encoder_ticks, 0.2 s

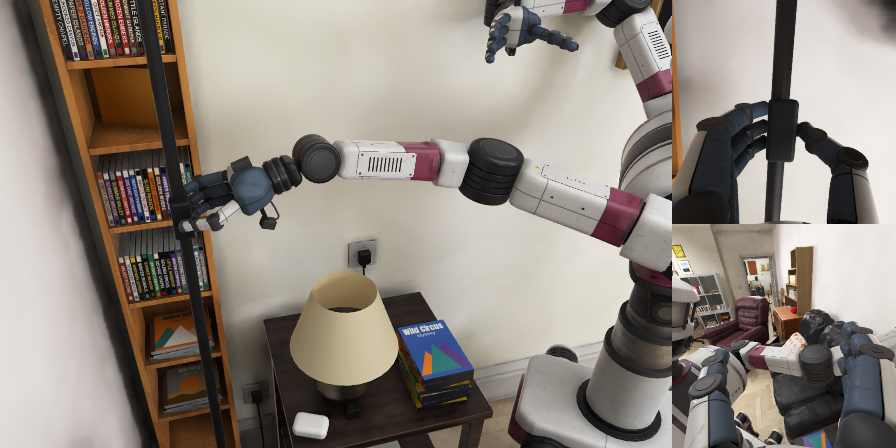R joints 151 29 51 93 44 -70 -2, 400 34 808, -42 90 -7, 91 42 -1, 126, tips 0 -75 145, 23 74 147, 0 74 147, -23 74 147. L joints 104 -8 -92 47 -105 26 101, 830 554 611, 68 67 -29, -70 71 0, 30, tips 0 24 144, 23 -24 146, 0 -24 146, -23 -24 146. Torso joints 217. Camera 283 1160 1103, 35 -76 -54, -91 -42 0
3767,2376,2629,3104,2550,1253,2020,126,0,-75,145,23,74,147,0,74,147,-23,74,147,3227,1955,998,2585,855,2347,3195,30,0,24,144,23,-24,146,0,-24,146,-23,-24,146,217

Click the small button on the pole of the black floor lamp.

3768,2378,2629,3106,2550,1254,2020,126,0,-75,145,23,74,147,0,74,147,-23,74,147,3231,1945,1003,2601,858,2346,3184,16,0,24,145,23,-23,146,0,-23,146,-23,-23,146,217
